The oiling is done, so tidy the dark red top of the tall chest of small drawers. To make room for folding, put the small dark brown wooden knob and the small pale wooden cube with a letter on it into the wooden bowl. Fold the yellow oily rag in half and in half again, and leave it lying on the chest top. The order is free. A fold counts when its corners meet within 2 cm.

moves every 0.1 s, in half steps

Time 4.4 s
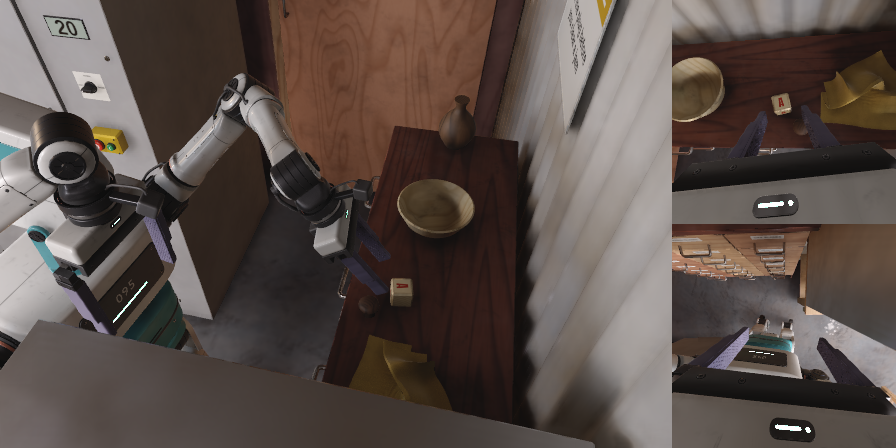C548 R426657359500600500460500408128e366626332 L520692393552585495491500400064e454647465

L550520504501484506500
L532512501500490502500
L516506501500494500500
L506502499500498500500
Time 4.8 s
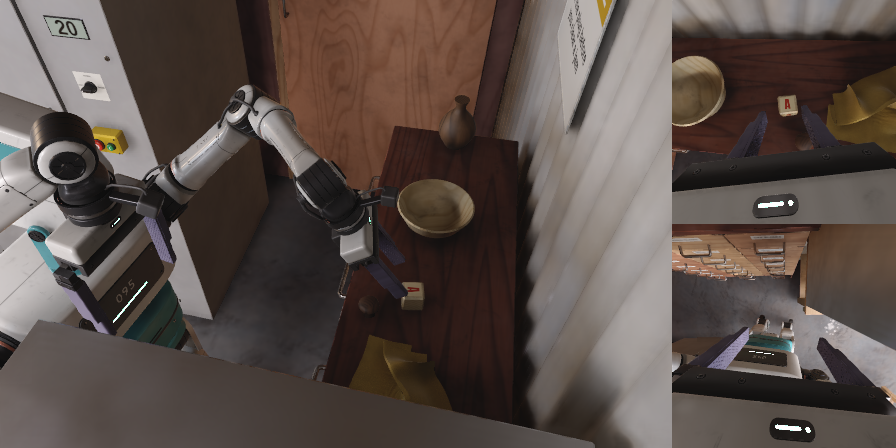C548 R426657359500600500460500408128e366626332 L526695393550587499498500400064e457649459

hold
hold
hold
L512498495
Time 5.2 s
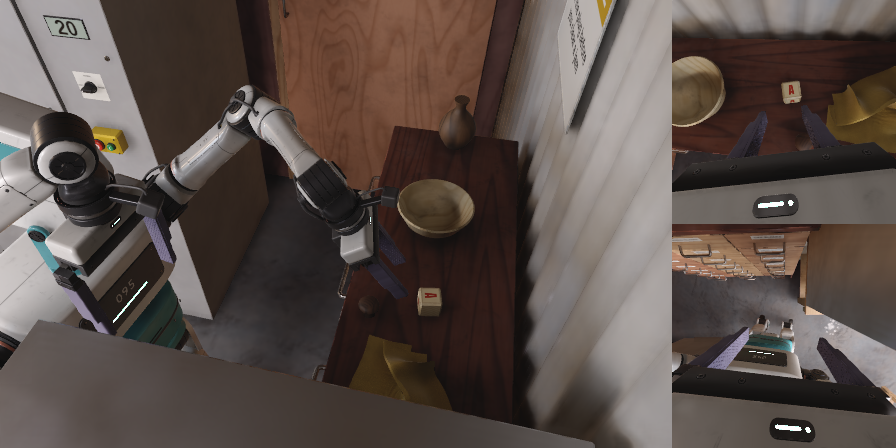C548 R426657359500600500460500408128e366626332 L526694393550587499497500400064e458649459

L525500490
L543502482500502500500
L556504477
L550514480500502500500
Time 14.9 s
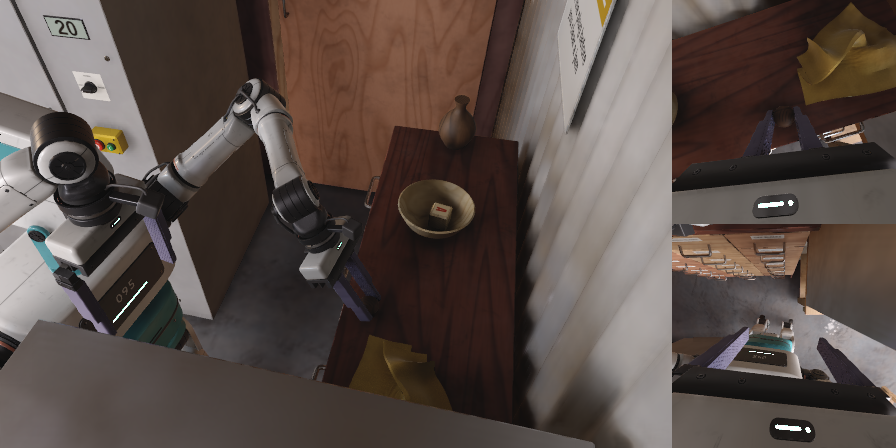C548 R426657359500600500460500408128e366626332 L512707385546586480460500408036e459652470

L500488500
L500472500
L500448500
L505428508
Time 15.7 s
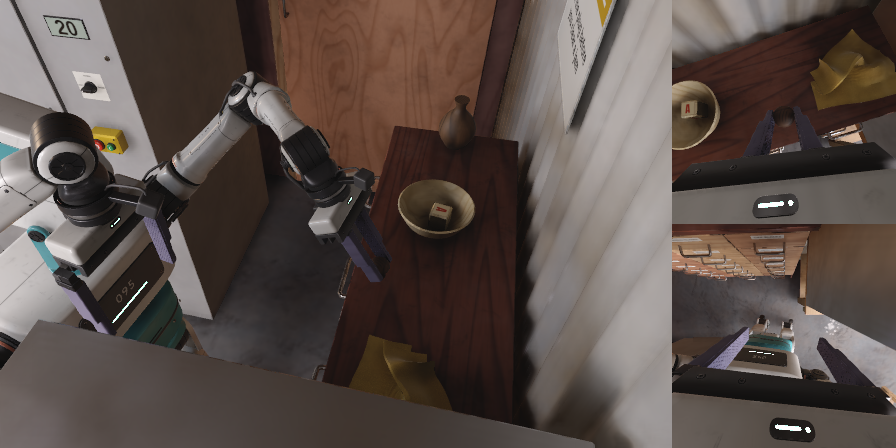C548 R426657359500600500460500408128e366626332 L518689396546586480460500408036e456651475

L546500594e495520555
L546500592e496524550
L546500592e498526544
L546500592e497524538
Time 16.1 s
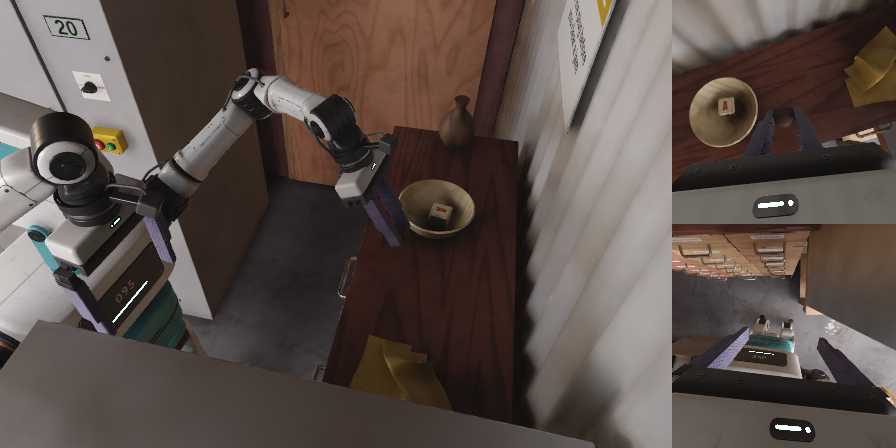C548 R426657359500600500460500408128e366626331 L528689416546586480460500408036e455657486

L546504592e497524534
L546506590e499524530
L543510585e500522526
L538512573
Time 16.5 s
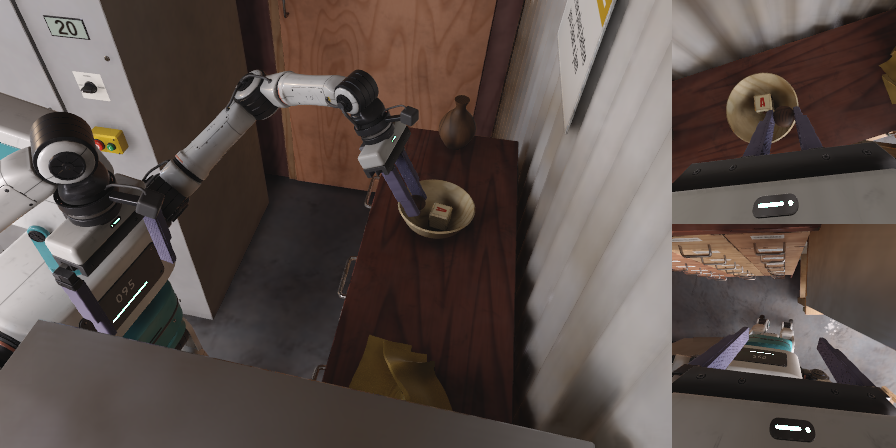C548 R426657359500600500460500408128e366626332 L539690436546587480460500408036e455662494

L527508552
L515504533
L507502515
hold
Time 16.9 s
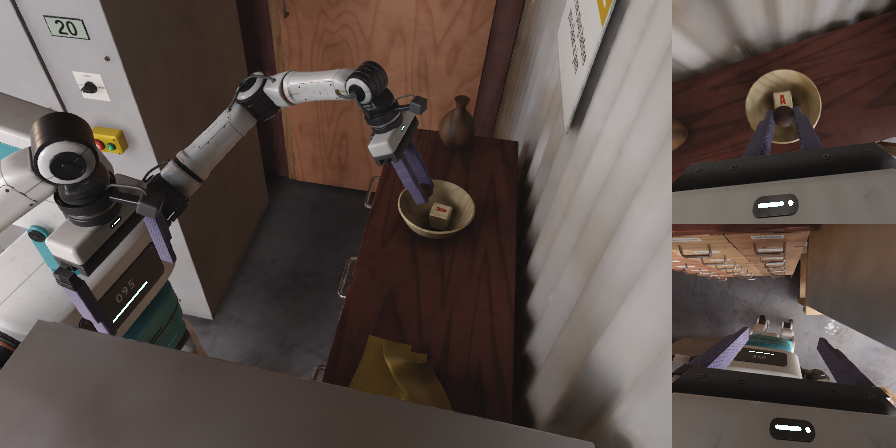C548 R426657359500600500460500408128e366626331 L543691444546586480460500408036e455664496

hold
hold
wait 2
L500498498
hold
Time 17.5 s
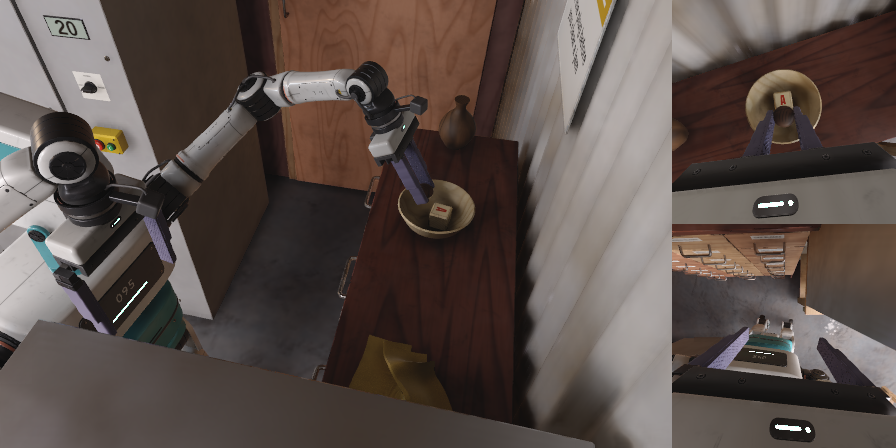C548 R426657359500600500460500408128e366626331 L543691444546586480460500408036e455664496

hold
hold
R500504500 L500504500
R500518500e500518500 L500518500e500516498
R500534500e500536500 L500536500e500534498
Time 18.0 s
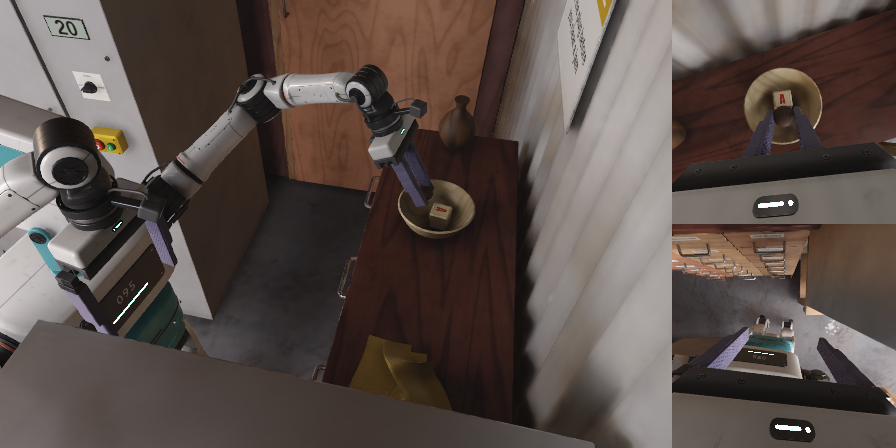C548 R426660359500600500460500408128e366627331 L543694444546587480460500408036e455666496

R500546500e500544500 L500546500e500544500
R500546500e498542498 L500546500e500544500
R500540500e500542500 L500540500e500542498
R500528500e502536504 L500528500e502532496
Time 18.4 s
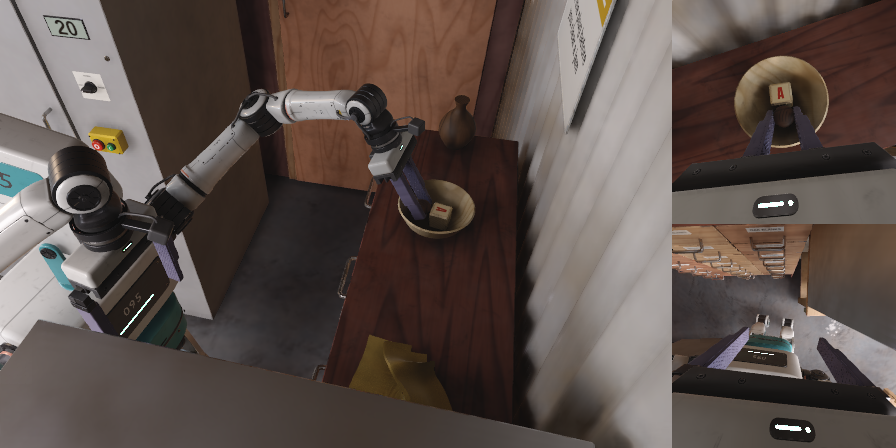C548 R426669359500600500460500408128e366637331 L543703444546586480460500408036e455675496

hold
hold
hold
hold
hold
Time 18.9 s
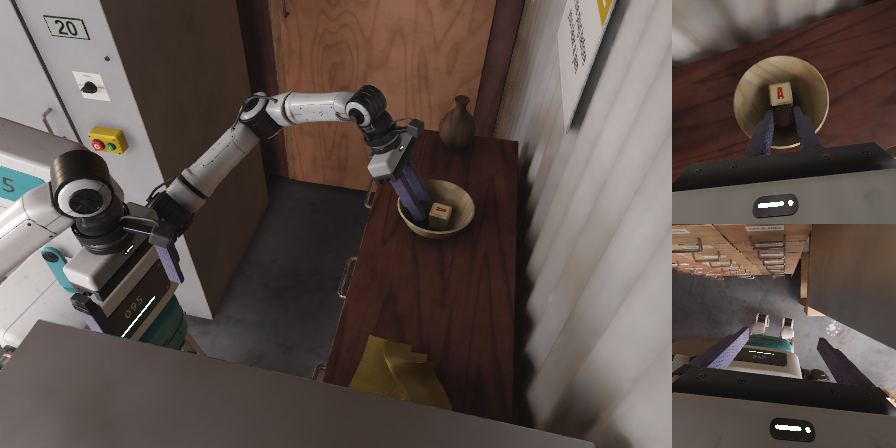C548 R426670359500600500460500408128e366639332 L543703444546586480460500408036e455677495

L500506500500500502510
L498504500
L498502500
hold
L498500502
hold
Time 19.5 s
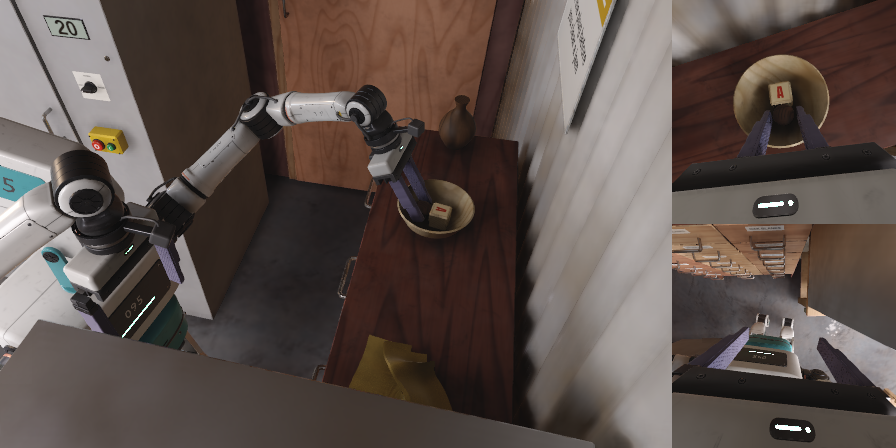C548 R426670359500600500460500408128e366639332 L542704444546587480460500408046e455677495

L500500500
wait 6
L500500502
hold
hold
hold
L498488500
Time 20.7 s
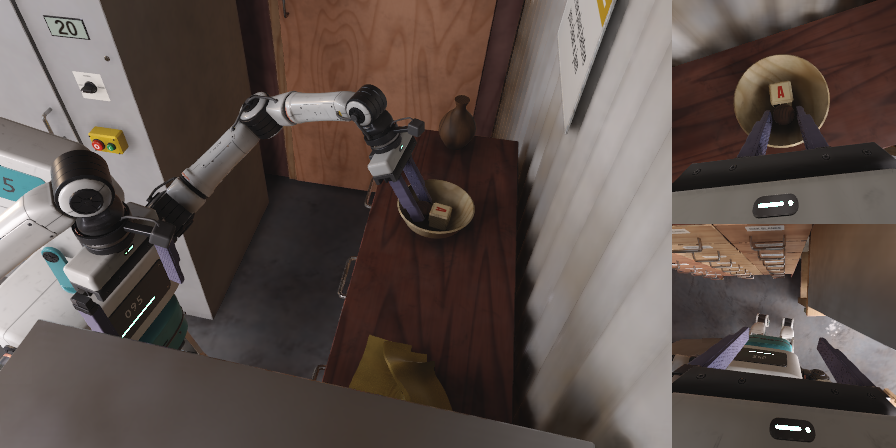C548 R426670359500600500460500408128e366639332 L542704444546587480460500408046e455677495

L496470500
L490442501
L486422497500500500540
L478422472502500500540
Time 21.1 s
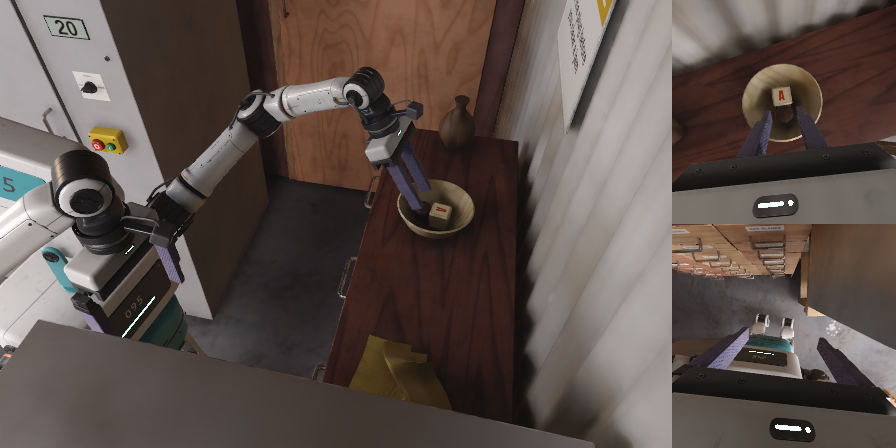C548 R426670359500600500460500408128e366639332 L541692444546587480460499408046e454672491

L473438440502498500540
L473470414500498502540
L474498402500498502529
L475512398e502478454
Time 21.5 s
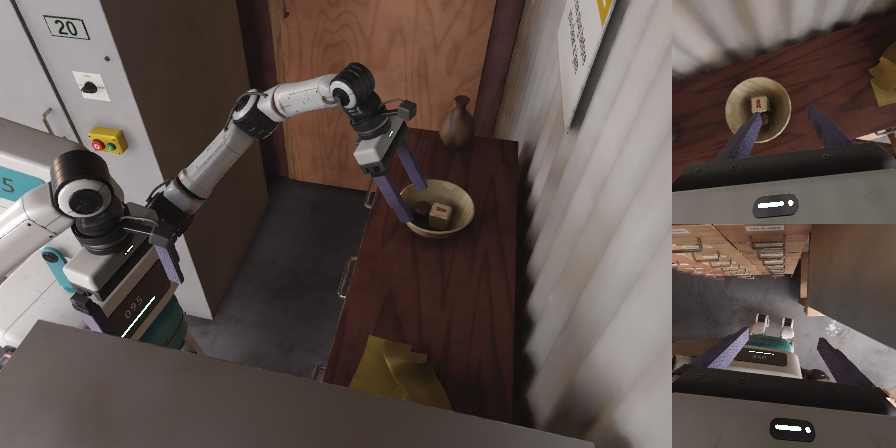C548 R426670359500600500460500408128e366639332 L534685427545587481461500408094e455666481

L473514396500498500500
L469512396500496502500
L467514396
L465514397500498502500
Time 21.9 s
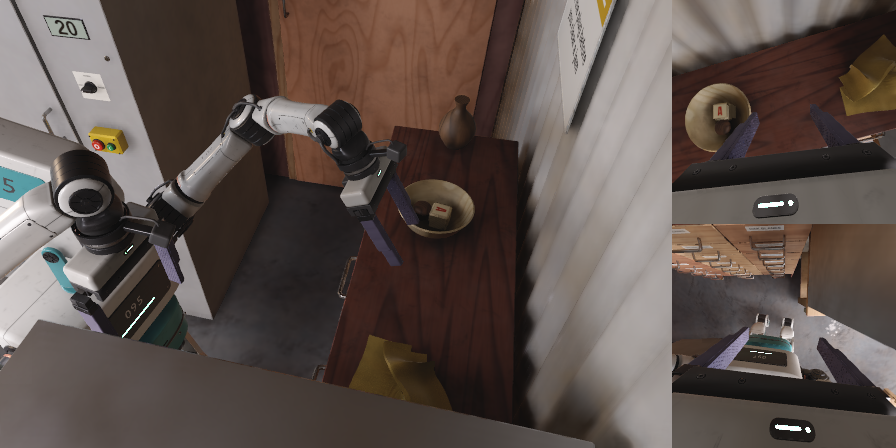C548 R426670359500600500460500408128e366639332 L528688405545588483464500407096e455662469

L463514399
L463512399500498502500
L463514399
L463514399500498500500
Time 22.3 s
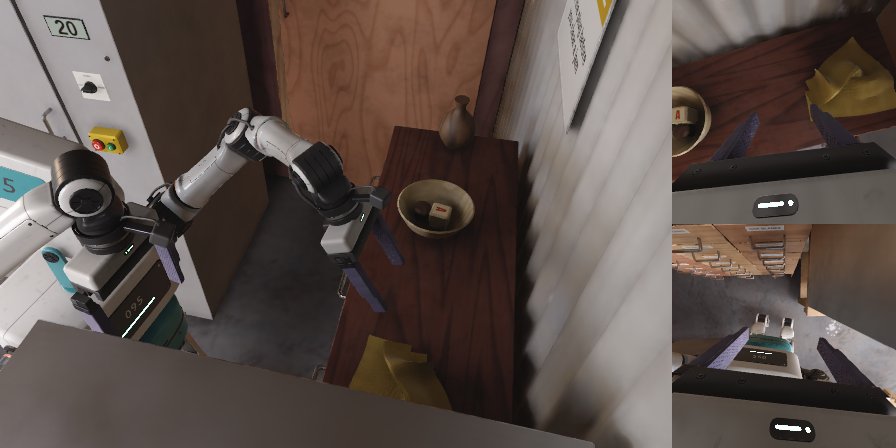C548 R426670359500600500460500408128e366639332 L519690383544588484465500406096e455660454

L463514401500498500500e487494419
L463512399500498502500e483498413
L463514399498498502500e482506409
L467526400
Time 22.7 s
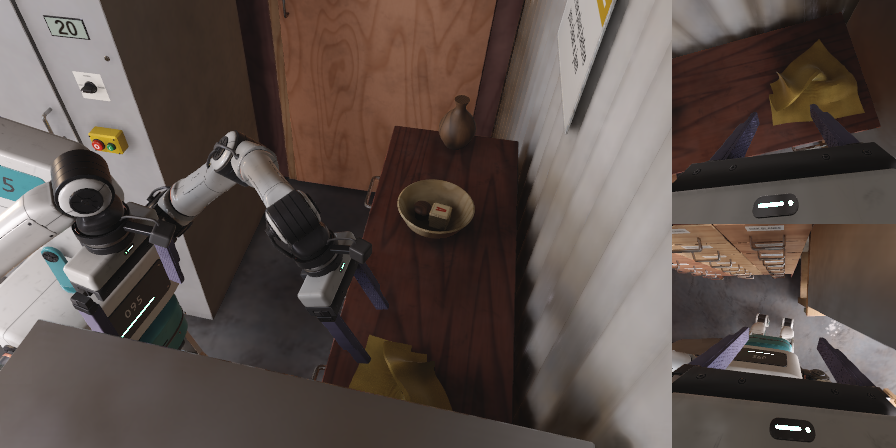C548 R426670359500600500460500408128e366639332 L511694361543589485467500406096e452660434

L476536406500498500500
L487546423
L499550440
L507544463
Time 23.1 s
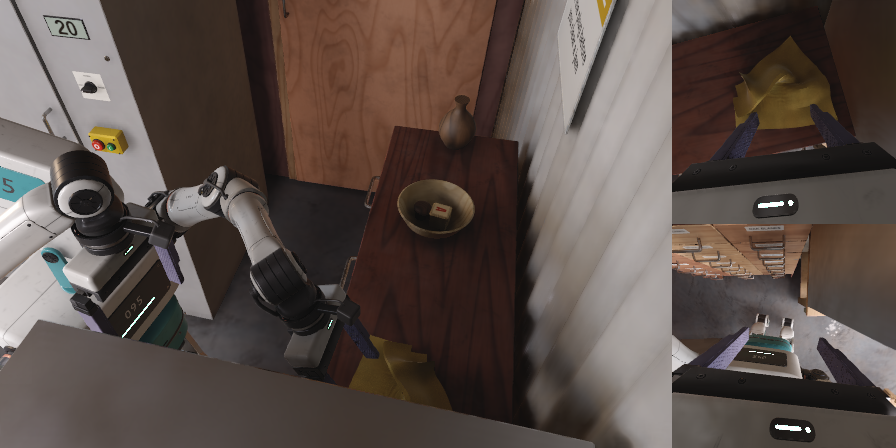C548 R426670359500600500460500408128e366639332 L508703343543589486468501405096e449666418

L506534481
L507526491
L508520497
L506512499
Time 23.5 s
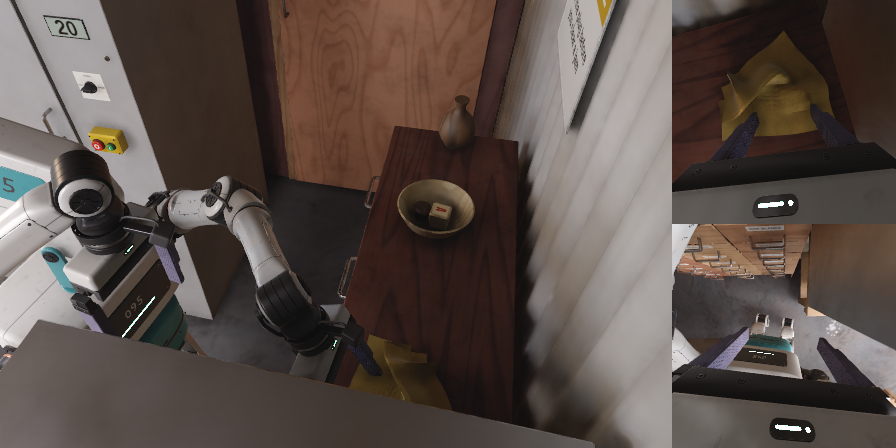C548 R426670359500600500460500408128e366639332 L509709341543589485468500405096e450669417

L502508500
hold
hold
R502500500500500500460 L497508510
R502502498500502500460e497498508 L492506521500498502500
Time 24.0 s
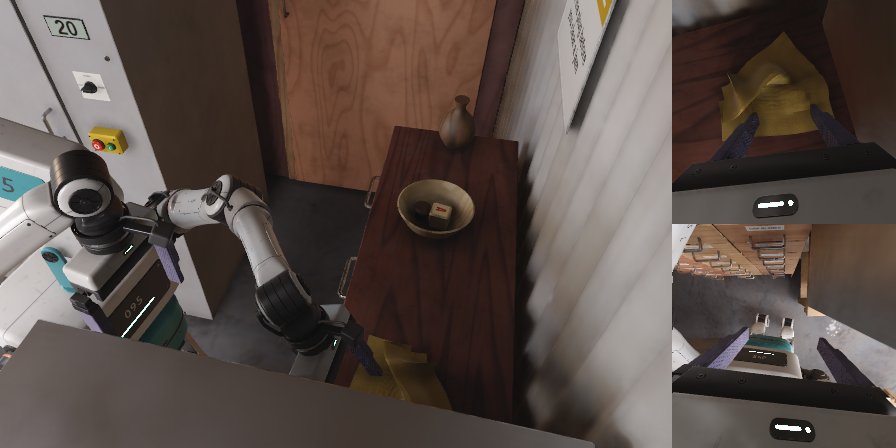C548 R426670359500600500460500408128e366639332 L509709341544589485468500405096e451668418

R506506497498506498460e492498503 L485506533500496502500
R510514495497514494460e491500491 L479506542502494502500
R519526488495526484460e485502471 L478506546502494502500
R526538480494538478478e478506460 L476506546500494502500
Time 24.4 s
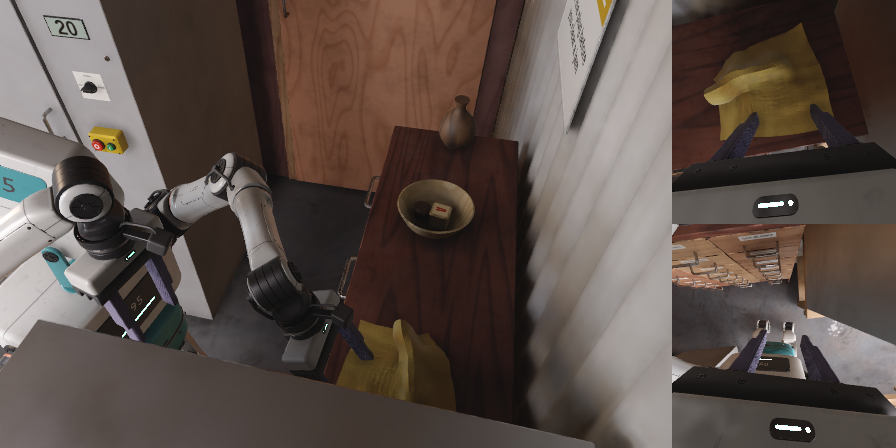C548 R428673357506600497450501414053e364639329 L505709349544589487471500404096e452663428

R532544477496546472500e476506456 L476506546500494502500
R536548477497552470500e476508456 L478506546502494502500
R536548477501552468500e478510458 L478506546
R536548477503552468500e481512462 L478506546500496504500
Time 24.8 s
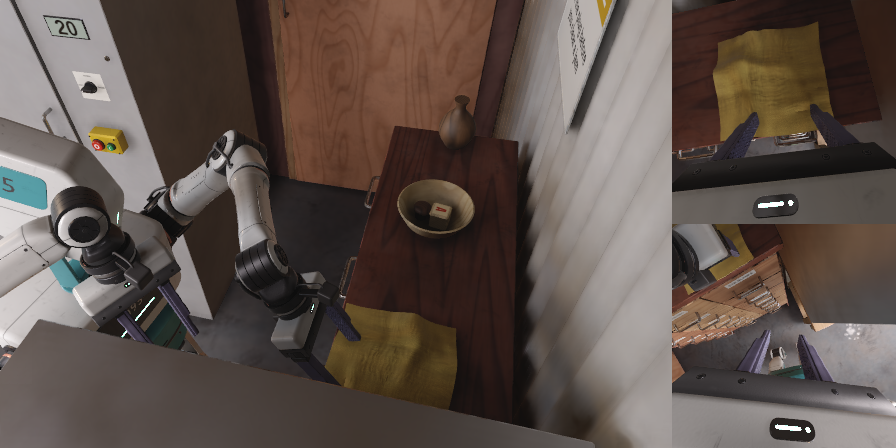C548 R435684352525596489423513437051e359641320 L501709358545588488474500403096e452658439

R536548477505552467500e483512465 L481506540500494504500
R536548477509550467500e489512465 L486506529
R532544477511546469500e495514464 L491506515502498502500
R529538482514540473500e501514468 L497506506
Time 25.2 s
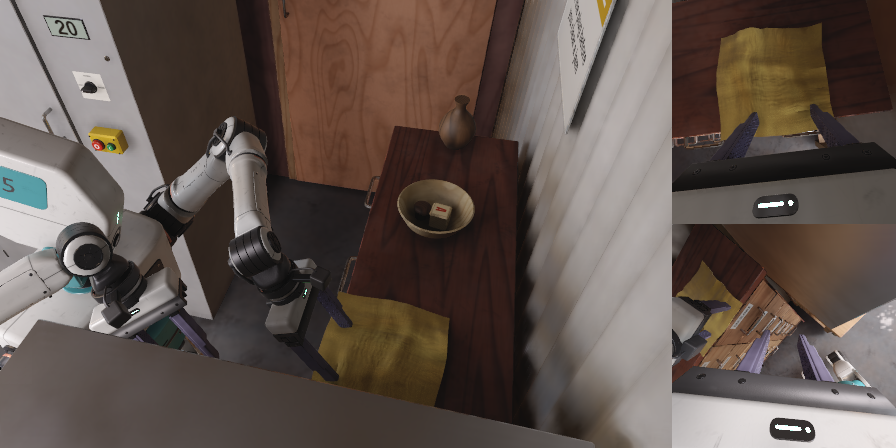C548 R443694347542589482412536470051e356644313 L498709364545589489477500403096e451657445

R521528486510530479500e504512476
R511518493507518487500e503508484
R506508497503508494500e501504492
hold
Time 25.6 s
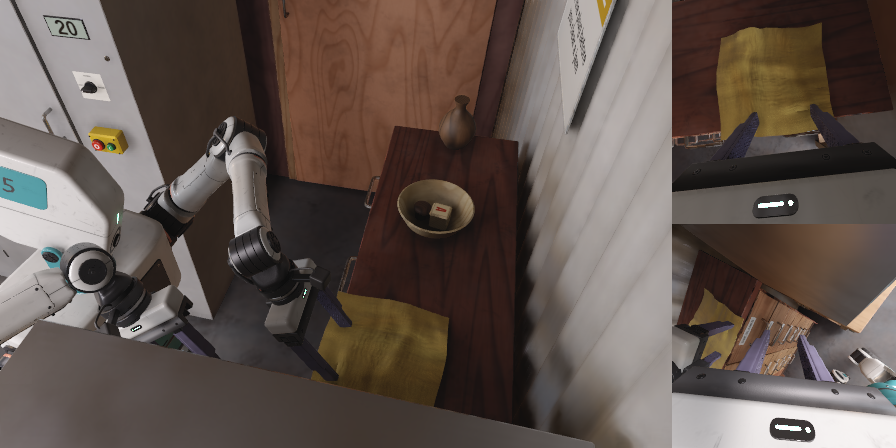C548 R446698345549585480413547486051e357645309 L498709364545589489477500403096e451657445

hold
L498494504
L499480508502502500500
L500466518505514490500
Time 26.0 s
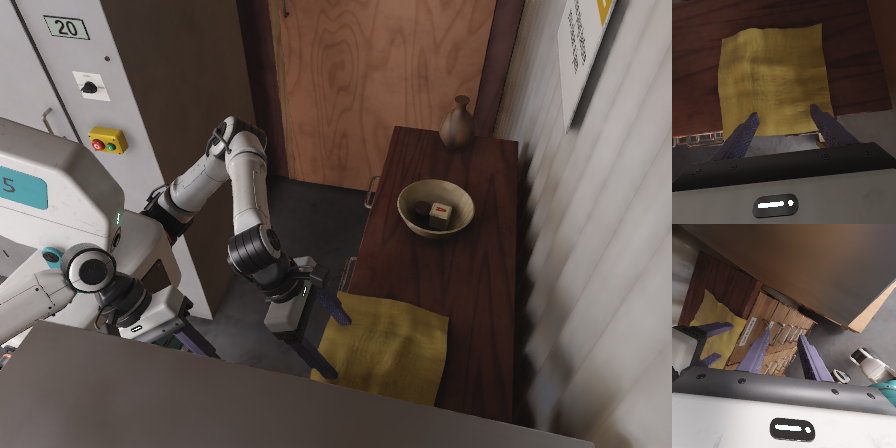C548 R446698345549585480413547486051e357645309 L497708365544589490477500403096e451656445

L496464528510530479460
L495472535513542469460
L497484536515548465460
L495490537517550464500
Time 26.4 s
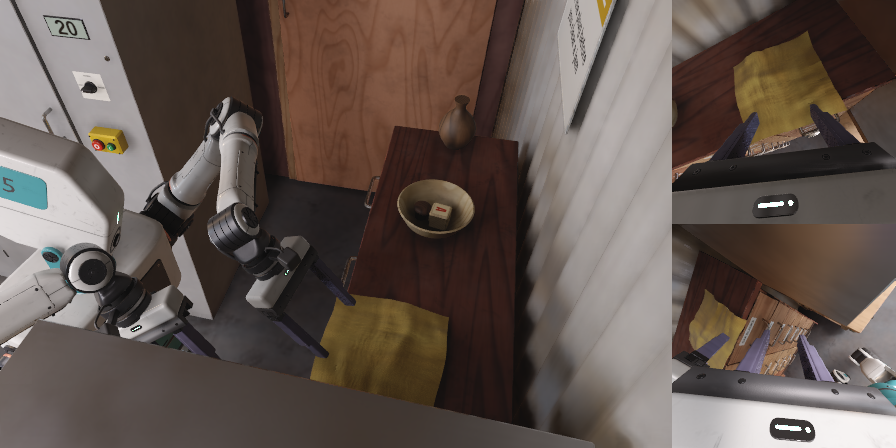C548 R446698345549585480413547486051e357645309 L497701372559579482451517414095e449654458

L495490537519552466460e489504583
L493488537519552466478
R502502500500502500500 L493490535517552466500
R514504503499506494500e510502499 L493496533517552468500
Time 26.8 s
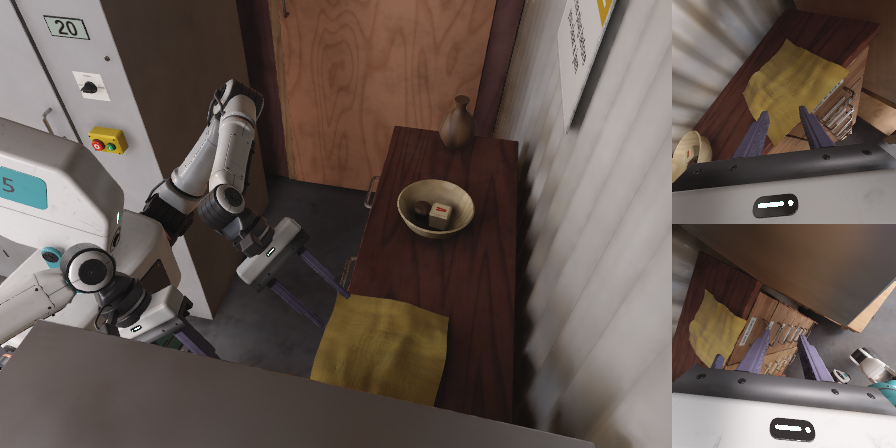C548 R446698345549585480413547487051e357645309 L495699380568565466431543442055e447657478

R531508505499510484500e522504498 L495502531519550468500
R557516511499518470500e541502505 L494508527521550466500e513564579
R582522517502526458500e562502517 L494510525521550466500e515574577
R600526522504530450500e581504529 L496518526523550466500e504572572
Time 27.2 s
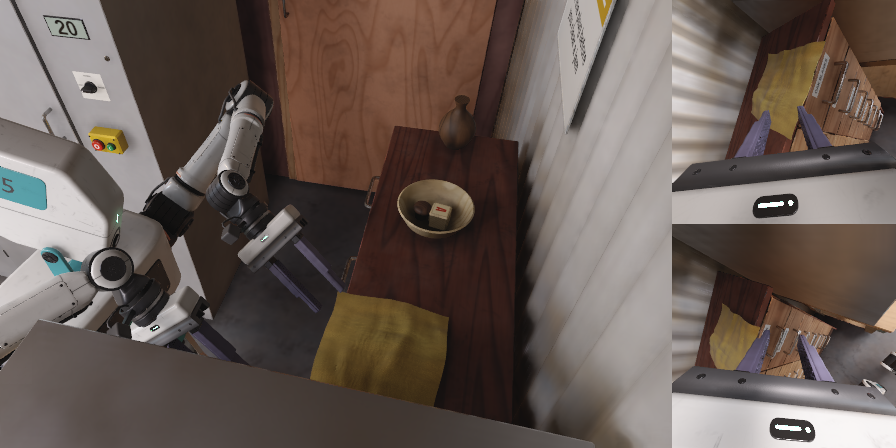C548 R458701347562573472423564498051e366646310 L494700386567554449429567478051e449670495

R604528523505530445500e594508540 L496524522523548466500e496568567
R598532524506522449500e591510552 L496536518521542464500
R592536522504514457500e577512560 L501546516519534462500
R579528511501506468500e560514549 L520540504509518465500
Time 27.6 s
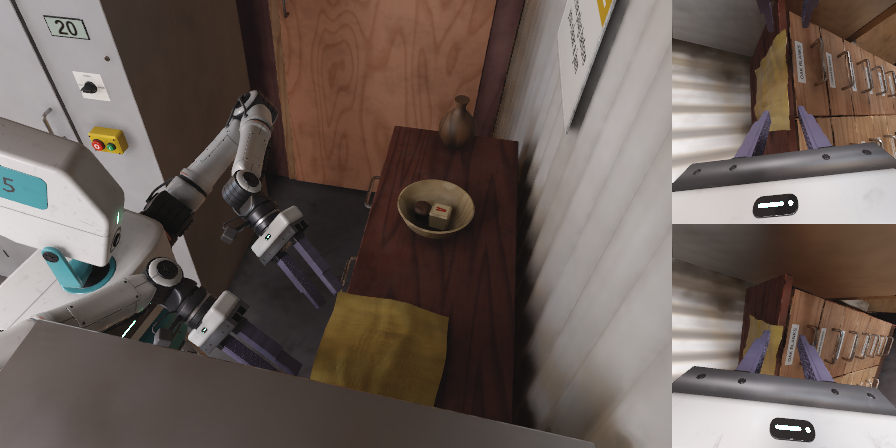C548 R479708352578549462452587511051e385648321 L494707390563545436449586510051e448685508

R564516499498502478460e543514530 L536526495498506472460
R537500491497500488460 L523506492497500486460
R514490495500500496460 L506492497500500496460
R500488498500500500500 L498488500
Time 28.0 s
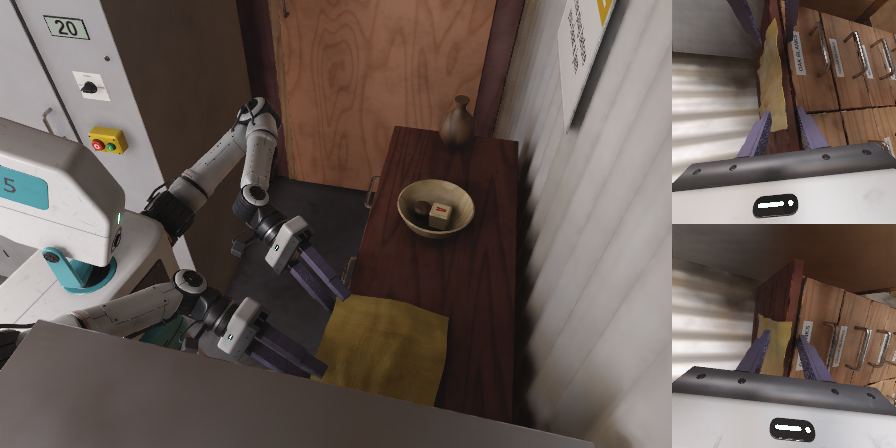C548 R488710352583540460461591511051e391650325 L498710389566536434461591511036e449689509

L500494500500500500464
R500500500500500500463
hold
hold
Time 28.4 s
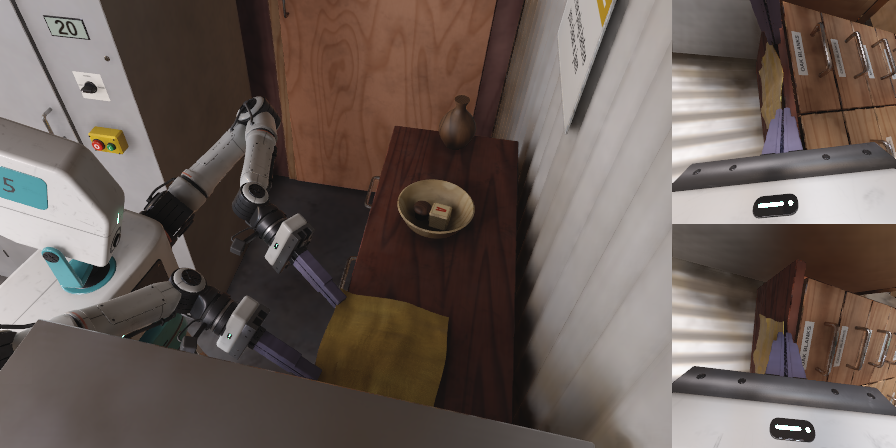C548 R488709352583540460461591510002e390650325 L498709389566536434461592511002e449689509

hold
R498500500501500506500 L498502500501500506500
R494496501503500512500 L494498503503498512500
R486490501506500520500 L486494503506498522500
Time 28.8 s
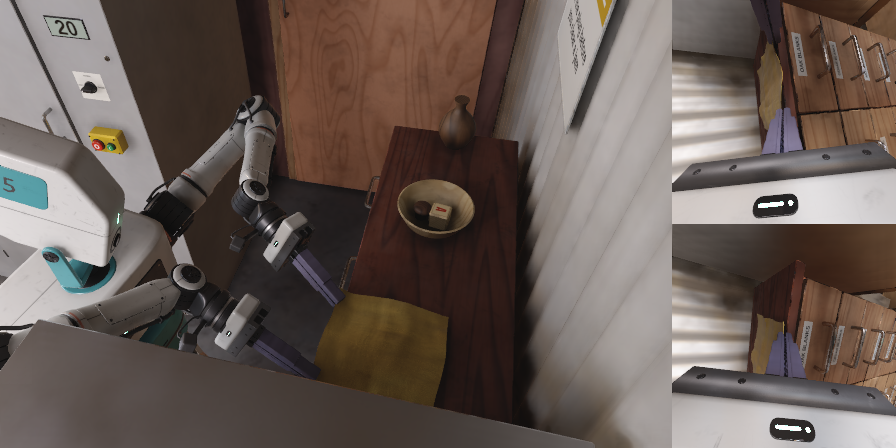C548 R487708352580546461455589512002e390650324 L497708390564540435456589511002e449688509

R478484504506500528500 L476486504509498529500
R465472509509498533500 L463472509509500533500
R453462512509498535500 L451460512509500533500
R449452512507498532500 L447452511507500532500
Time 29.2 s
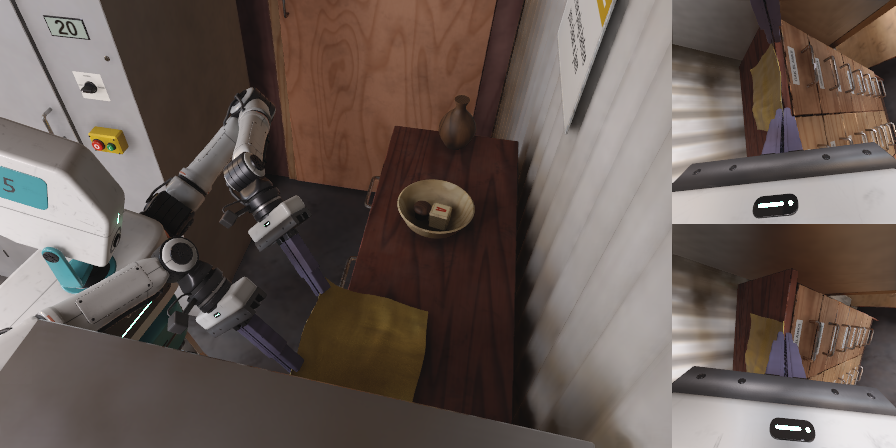C548 R479701354567566465435575516002e386649320 L489702392553559438436575516002e447681507

R455450512506500528500 L453450508506498528500
R472450506506500520500 L470448507506500522500
R490450503503500514500 L486450503503500516500
R500460500501500510500 L496462500501500510500
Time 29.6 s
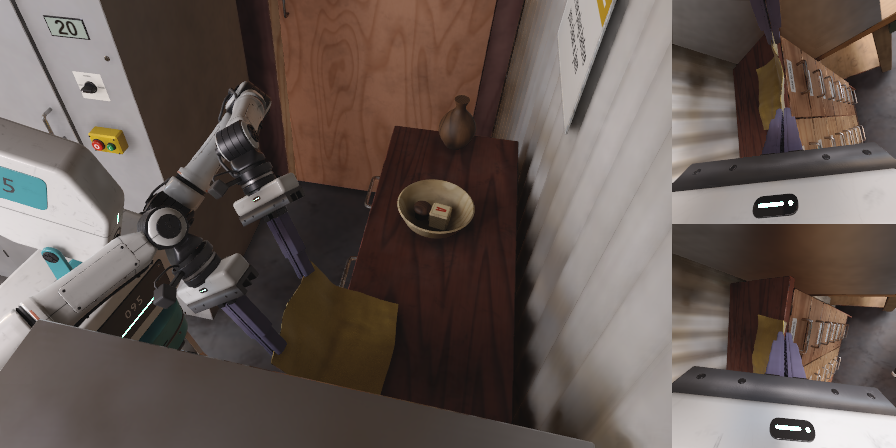C548 R474690355557576468426564519002e385648321 L483691393544568441426564519002e446674503

R502474500501500506500 L500474500501500506500
R502488500 L502486500
hold
hold
hold
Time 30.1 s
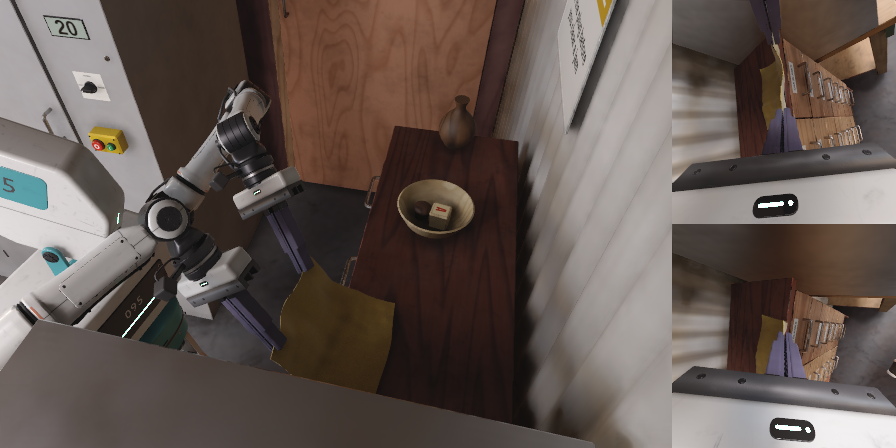C548 R474688355556577469425563519002e386648322 L483688393542569441425563519002e446672501

hold
Re489490511
Re476480522
Re468478529 L500500500
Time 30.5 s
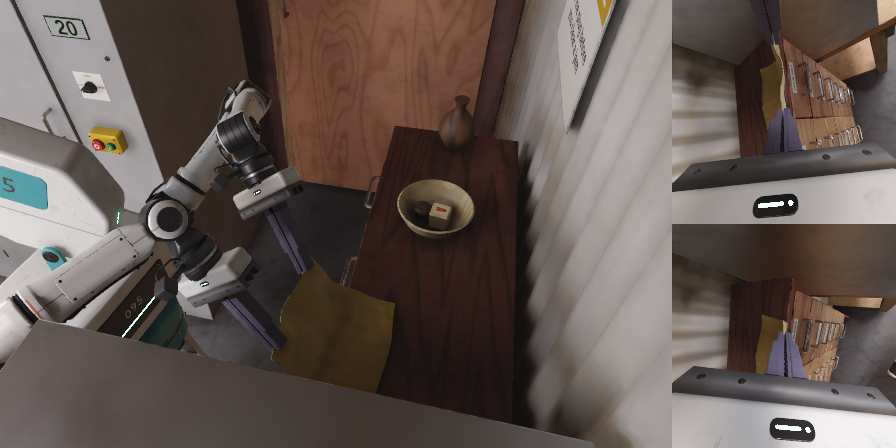C548 R474688355556576468425563519002e383646324 L483688393542568441425563519002e446672501

Re469480533
Re472482528
hold
hold
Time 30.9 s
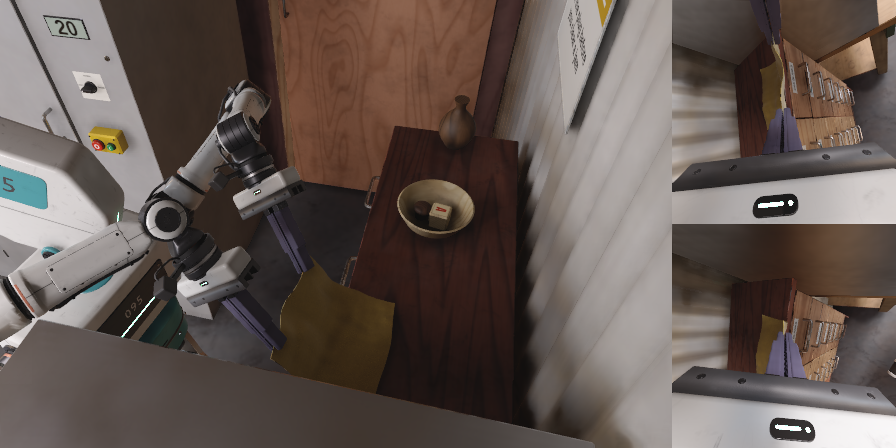C548 R474688355556576468425563519002e378643329 L483688393543568441425563519002e446672501

hold
hold
hold
R496494500500500504500 L496494502502500504500
R492488501501500508500e512506497 L492488503503500508500
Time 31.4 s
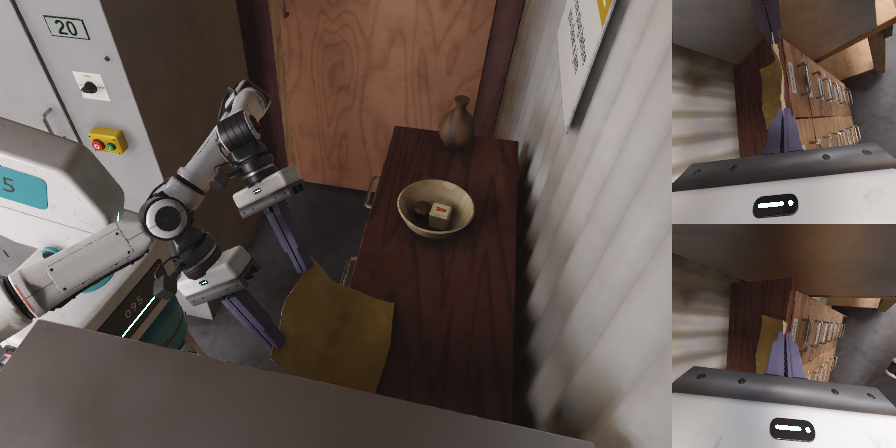C548 R473687355555578469424562519002e378643329 L483687393541570441424561519002e446672501

R492492503
R500498500 L500498500
R510500497 L512500497500500498500
R524502494500502496500e518508496 L526502494500500496500
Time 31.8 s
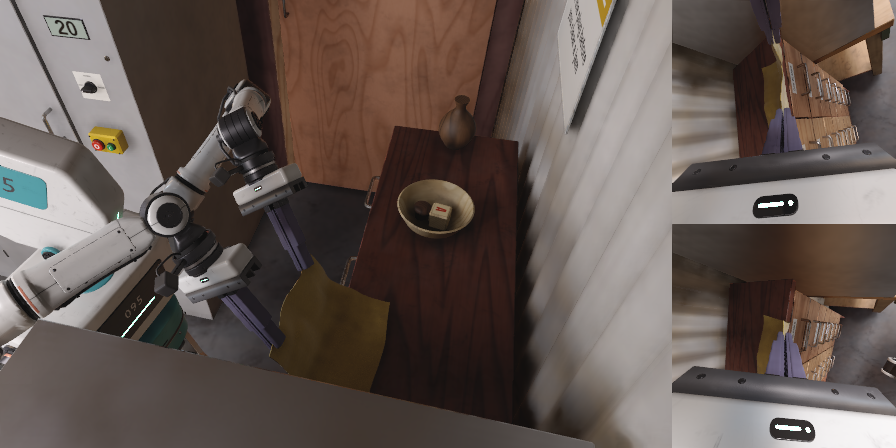C548 R474686355554578469423561519002e380644329 L484686393541570442423561519002e447671500

R547506488499502490500 L547506488497502492500
R567510484497502486500 L567510482495502486500
R579516481494502482500 L581516481494502482500
R581524481494500480500 L583524481494500480500
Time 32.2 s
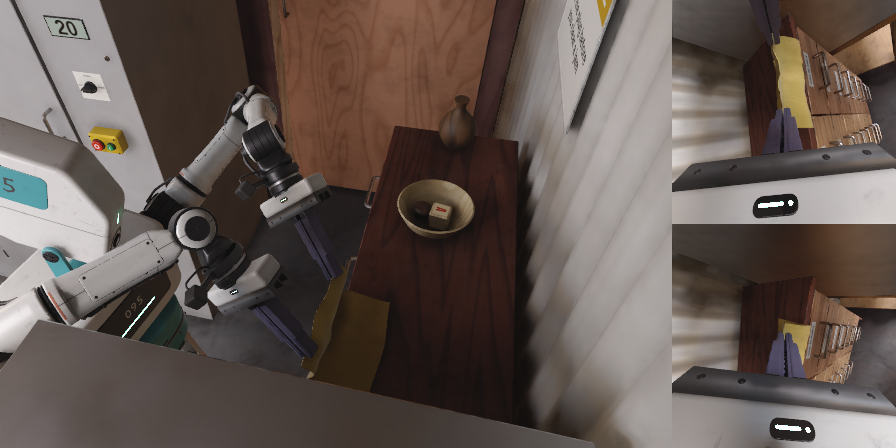C548 R489689351561571465430569518002e386646330 L499689389547564439430569519002e450674498

R569540482496500482500 L571540484494500482500
R553552487497500484500 L553554487497500484500
R538556493497498488500 L535556491497500488500
R524552496497498494510e512506505 L524550494497500494510
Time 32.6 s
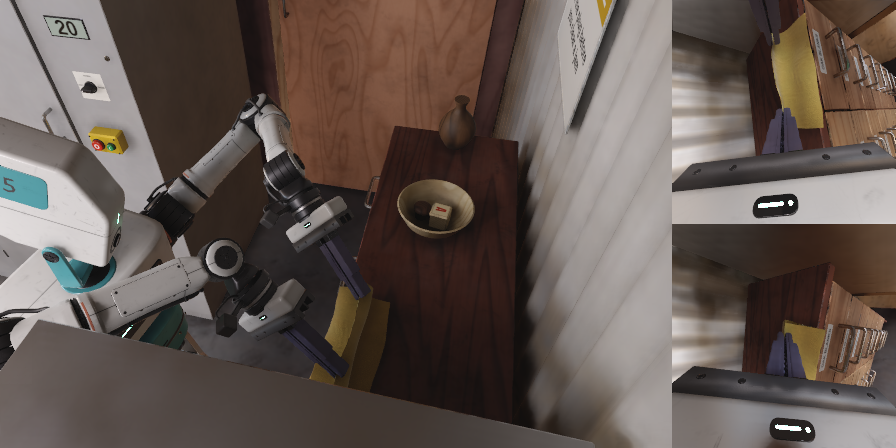C548 R500700349568564464437576516002e392650330 L509700386553557437437576517002e454680499

R512540495500500498507 L514538497500500498507
R506526497500500498520 L506528499500500500520
R502514500 L502512500
R504502500500500500528 L504502500500500500530e498494498
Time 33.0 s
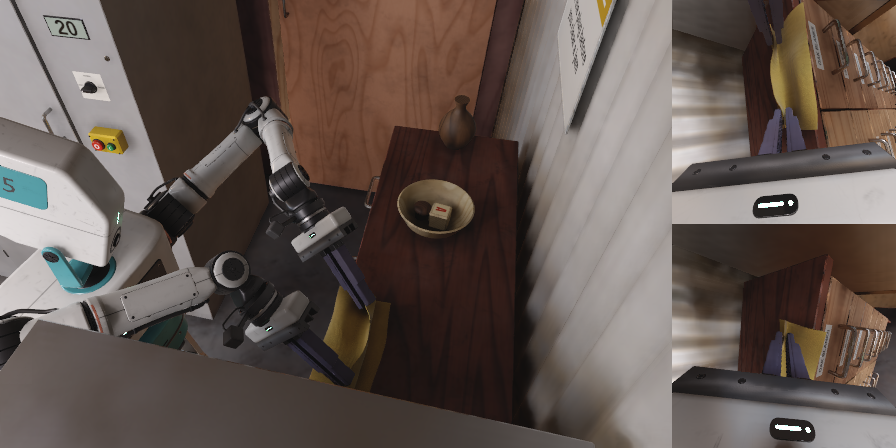C548 R501705348569563464438577516008e393650330 L511705386553557437438576516011e455682499

R508494497 L508494499
R512490497 L510494497
R514488497 L514498497
R516490497 L518494496
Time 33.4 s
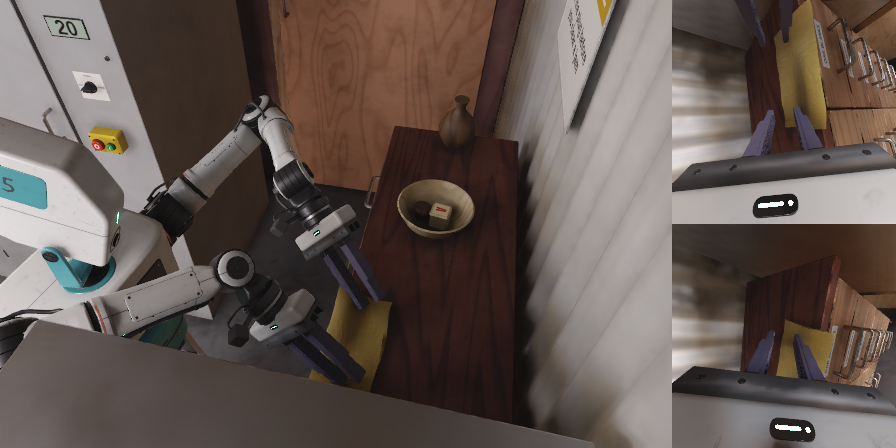C548 R504703348569563464438577516036e395651331 L514703386553557437438576516036e455681498

R514492497 L516492495
R510492497 L508492495
L504496500
hold
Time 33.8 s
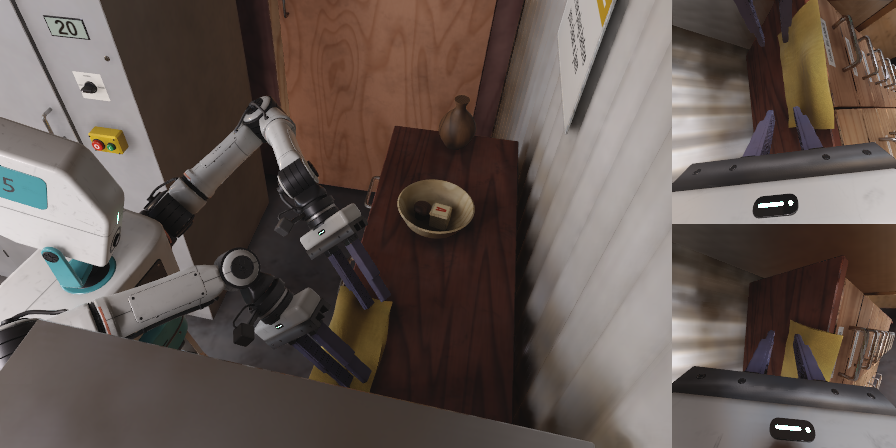C548 R505702347568563464438577516036e396652331 L515702385553557437438576517036e456680497

hold
hold
R492490501 L490494505500498498500
R480478504500500502500 L479484510
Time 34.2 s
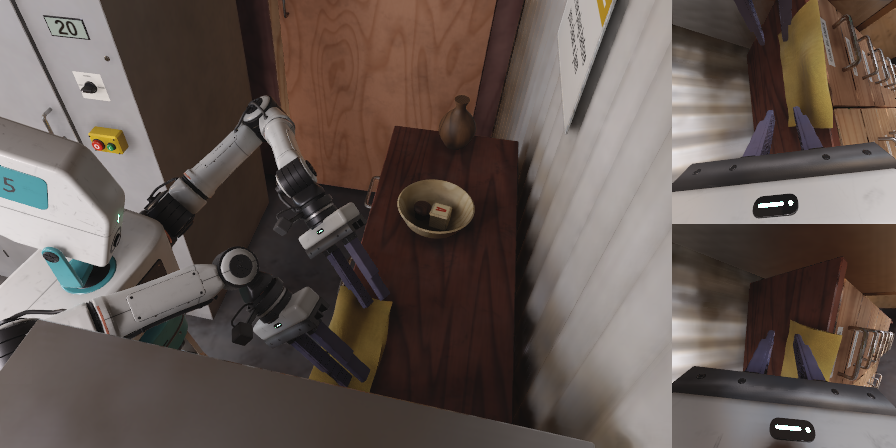C548 R505701347569563464438577516036e396651331 L515702385554557437438577516036e456680497

R460456507 L459472518500498498500
R447434509502498502500 L440468525501496494512
R441410509502496500500 L422482529507492487500e468486525
R442392507502496498500 L418506525513486483500e469476515
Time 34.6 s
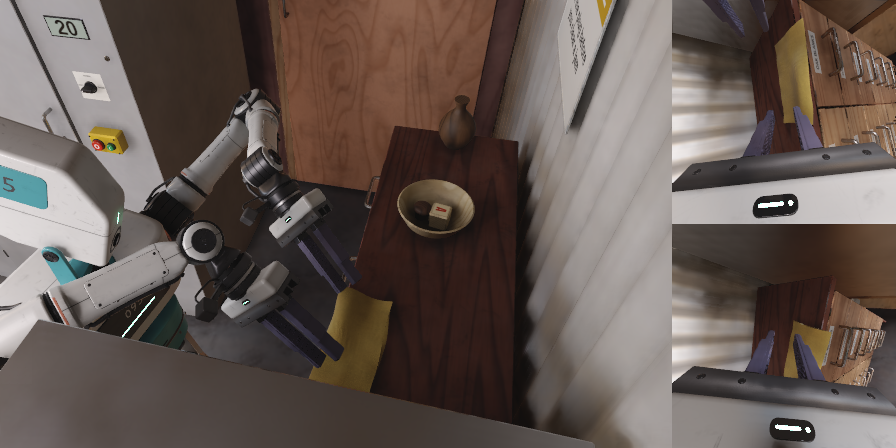C548 R493684349569564466437576516036e387647328 L500697391561554442443581516036e451679502

R452378504501496492500e459484485 L439540515520480478500e483460485
R466372499501494486500e466492483 L468562507526476474500
R473372492501494484500e478496482 L500556500520478472500
R473372490501494484500e483496487 L520538496508486473460
